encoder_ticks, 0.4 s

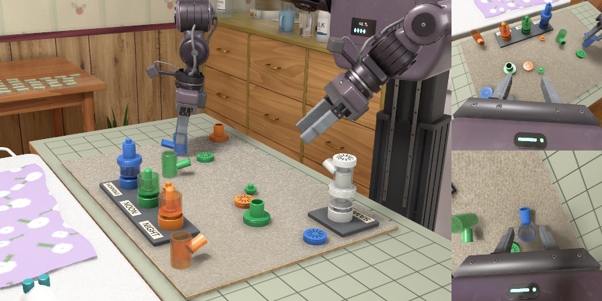R joints 112 67 -126 117 -72 -9 -1, 427 -338 915, 12 -12 -99, -67 -74 0, 50. L joints 117 53 -124 131 -29 -15 -69, 469 46 1025, 47 -53 -70, -75 -66 0, 58. Torso joints 746. Base. Camera 1348 631 1371, -70 -62 -35, -67 74 1
3321,2816,615,3374,1226,1940,2031,50,3375,2653,634,3536,1722,1879,1262,58,746,0,0,2048

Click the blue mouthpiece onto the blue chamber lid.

3313,2810,598,3367,1250,1931,2027,50,3376,2653,635,3537,1720,1880,1264,58,744,0,0,2048
